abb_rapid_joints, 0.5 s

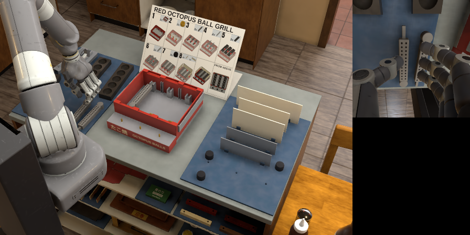R joints -63 44 -19 108 4 39 102, 423 348 933, 3 -11 -99, 25 -96 12, 27, tips 0 -26 176, 30 24 178, 0 25 178, -30 24 178. Torso joints 884. Base. Camera -349 -769 2146, 53 45 -72, 63 -77 -1
MoveAbsJ [-62.8,44.3,-19.5,108.0,3.8,39.3,101.6], vmax, fine, tool0;
g_MoveTo 27.4;
Set_thumb [0.0,-26.1,175.7];
Set_index [30.3,24.1,177.7];
Set_middle [0.0,24.5,178.1];
Set_ring [-30.3,24.1,177.7];
Set_torso [884.4];
Set_base [0.0,0.0,0.0];

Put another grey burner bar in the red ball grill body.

MoveAbsJ [-64.4,46.7,-19.3,106.7,4.3,39.0,103.4], vmax, fine, tool0;
g_MoveTo 27.5;
Set_thumb [0.0,-25.6,175.2];
Set_index [30.3,24.3,177.7];
Set_middle [0.0,24.2,178.1];
Set_ring [-30.3,24.3,177.7];
